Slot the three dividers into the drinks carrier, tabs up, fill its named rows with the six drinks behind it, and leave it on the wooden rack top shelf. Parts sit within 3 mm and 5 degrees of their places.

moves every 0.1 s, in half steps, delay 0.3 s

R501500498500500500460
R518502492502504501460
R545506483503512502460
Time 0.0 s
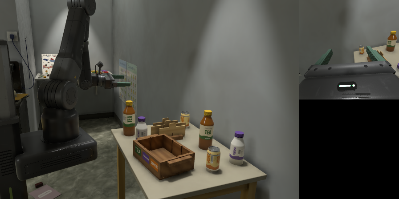C515 R470557574592507539537517409110e422463538

R566510472510530506500
R573512464516548512460
R567510465520558514468
R560510466524560514500
R553512466526560515500
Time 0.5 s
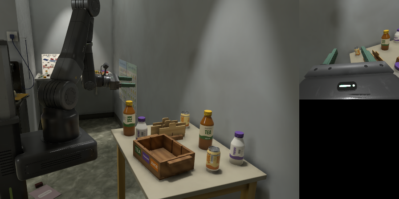C515 R480559570597509524521523405065e426465539

R550514467528560516500
R548512470529560515500
R547514472531558514500
R545514471533558515500
R544514473533556515500
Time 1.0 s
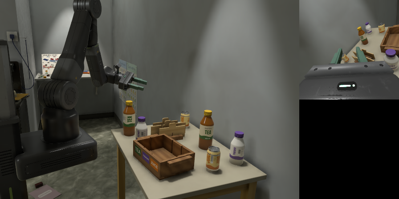C515 R496562562593523473465544417044e428466541

R545514475536554514500
R544514477538554511500
R543514479538552511500
R543514482540552512500
R542514483541550510500
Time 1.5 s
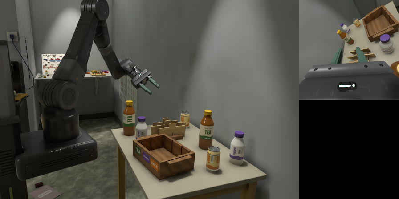C515 R509566555565549441425556464044e436469541

R540516484542550508500
R536520486543550507500
R533524492544550505500
R529528494544548505500
R525530496544548505500
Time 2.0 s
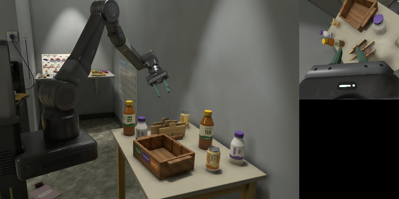C515 R521571550529577442417550525044e448471537

R522534499545548503500
R518538501546546501500
R514548504546546501500
R510564506544544500500
R507570504533532499500
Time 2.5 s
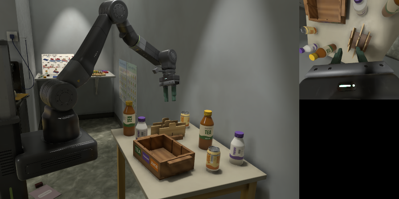C515 R529580550504596472440525576044e458472530

R502564501517514499500
R497544501505504499500
R497518501
R498502499500500500500
hold
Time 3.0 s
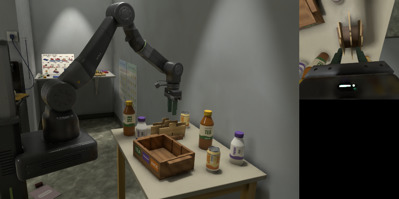C515 R531597551500600500464500593044e466475526

hold
hold
hold
R497496498
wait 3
R486520501500500500480
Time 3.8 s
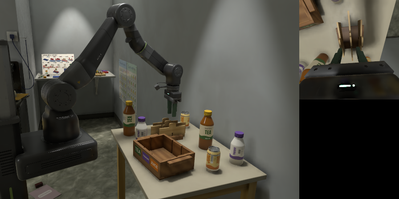C515 R531598551500600500464500593044e467476527

R475542504500498500500
R477560503
R486566501
R494558499
R498540499500500500476
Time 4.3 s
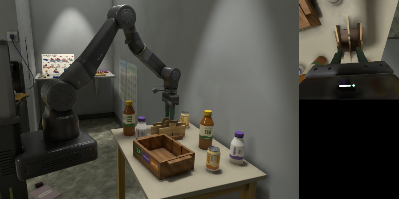C515 R528604551500600500464500593044e468477528

R498518499
hold
hold
R498500499
R498484499
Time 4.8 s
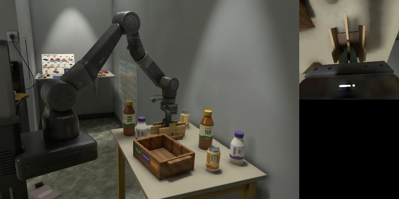C515 R527615552500600500463500593005e472483532

R498460499
R498434499501496498500
R499420497500488500500
R499412495500472500500
R497410489500456500500
R494422475500446500500
R493440461500440500500
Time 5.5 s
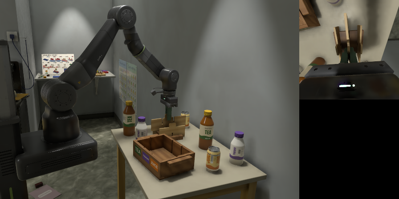C515 R527603551500600500460500592005e467477528

R491462441500438500500
R488480426499438502500
R486496413500440500500
R484508405498440499500
R485514400498440499500
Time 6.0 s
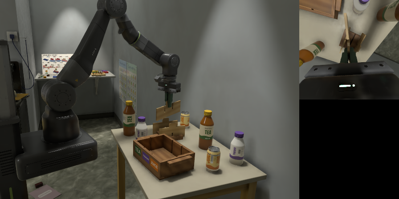C515 R525584543500600500420500560005e458467518

R484514402500440500500
R484514402500440500500
R485514400498440499500
R483514399498440499500
R482514401498442499500
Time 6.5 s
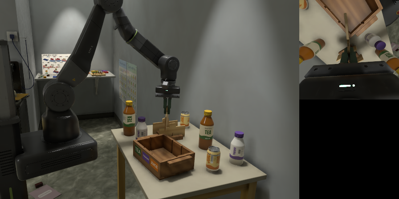C515 R522587517500600501400500507005e457463506

R483512404498454499500
R485514412500468500500
R490522438500484500500
R494528466
R495518488
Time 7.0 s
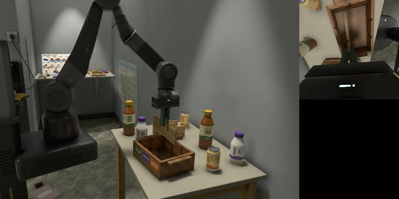C515 R517591490500600500410500456005e458461495

hold
hold
R499498502
hold
R497500501500498500500
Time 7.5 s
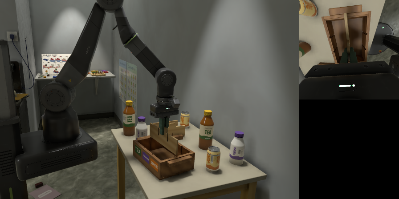C515 R516596481500600500413500450005e461463491

R497502501
R500504500
R502506501
R499508502
R497510501
R497510501
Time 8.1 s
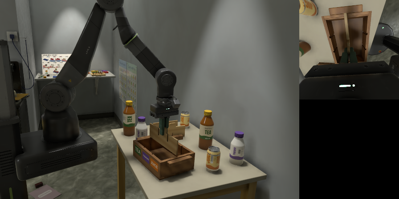C515 R516596481500600500414500449005e462463491

hold
hold
R498500499
hold
hold
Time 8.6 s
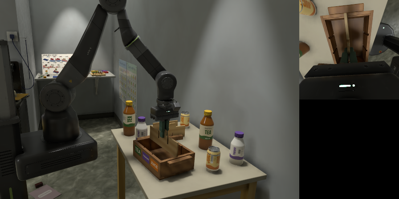C515 R516599481500600500414500449005e464465492

R497516501
R497534501
R499544502
R499544502
R497542501
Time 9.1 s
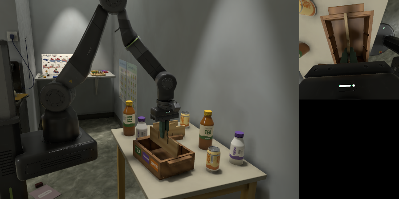C515 R516600481500600500414500449005e465465492

R498536499498500499500
R498524499
R497514501
R497506501
hold
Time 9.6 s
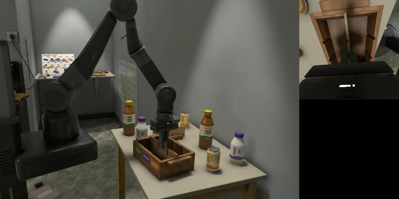C515 R517612481500600500414500449005e475472493

hold
R497500501500500500517
hold
hold
hold
hold
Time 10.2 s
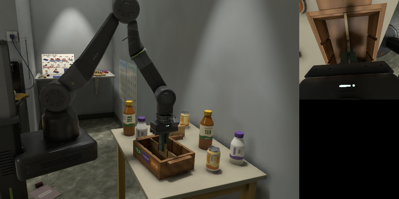C515 R517614481500600499414500450005e476473493

hold
R498486499
R498462499
R498442503500500500522
R498432511500502500500
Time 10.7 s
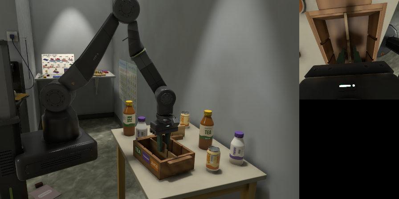C515 R517615481500600500414500449022e476473493

R501438533500518500500
R505452561500542500500
R511470583500558500500
R513488596500564500500
R513500600500566500500
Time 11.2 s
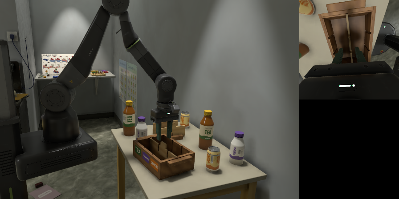C515 R517601484500600500411500454045e465465494

R513502600501566498500
R511502599503566499500
R511502599503568499500
R513502600500568500500
R513502600500568500500
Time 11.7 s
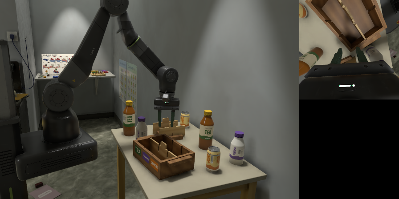C515 R521597510500600499401500512044e463466506

R513502600501568498500
R511502599503566499500
R513502600503562499500
R512502602500556500500
R510508589500540500500
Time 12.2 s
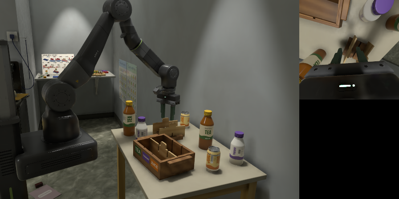C515 R524598537500600499427501569044e464471520

R507518562503520499500
R504518533503508499500
R501510510
hold
hold
